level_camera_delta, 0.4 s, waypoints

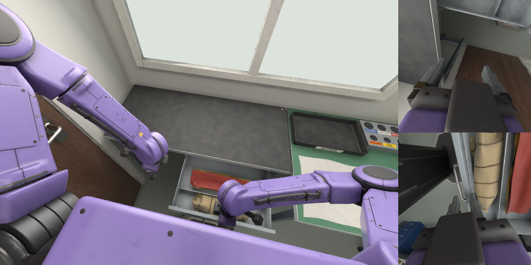R 89 684 47, -4 98 -20, 22 20 96, 26. L -170 616 243, -17 97 18, -22 14 -97, 90. Base. Head 12 58. Camera 1477, 0 85 53, 100 0 0

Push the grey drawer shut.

R483533471520500495500 L500500500 B500500500
